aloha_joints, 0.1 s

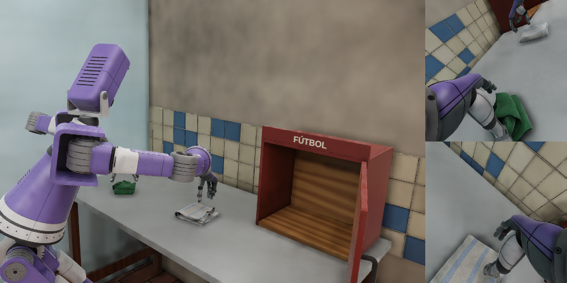R joints 108 10 -94 74 -114 57 -145, 575 82 73, -12 -8 -99, 80 58 -14, 65, tips 15 7 125, 23 87 125, 7 86 125, -10 40 66. L joints 117 129 -116 130 76 -33 -6, 266 430 68, 1 -1 -100, -99 13 -1, 96, tips 15 13 123, 24 -106 124, 6 -107 125, -10 -40 66. Torso joints 418. Base. Camera 45 -1326 695, 36 90 -23, 93 -36 3
[2.048, 2.253, -2.029, 2.273, 1.334, -0.572, -0.098, 1.00, 0.015, 0.013, 0.123, 0.024, -0.106, 0.124, 0.006, -0.107, 0.125, -0.010, -0.040, 0.066, 1.879, 0.179, -1.648, 1.297, -1.986, 0.997, -2.526, 0.68, 0.015, 0.007, 0.125, 0.023, 0.087, 0.125, 0.007, 0.086, 0.125, -0.010, 0.040, 0.066, 0.418, 0.000, 0.000, 0.000]

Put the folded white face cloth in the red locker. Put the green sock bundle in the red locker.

[2.053, 2.242, -2.064, 2.261, 1.300, -0.546, -0.076, 1.00, 0.016, 0.013, 0.123, 0.024, -0.106, 0.124, 0.006, -0.106, 0.125, -0.010, -0.040, 0.066, 1.879, 0.179, -1.648, 1.298, -1.986, 0.997, -2.525, 0.67, 0.015, 0.006, 0.125, 0.023, 0.087, 0.125, 0.007, 0.087, 0.125, -0.010, 0.040, 0.067, 0.418, 0.000, 0.000, 0.000]
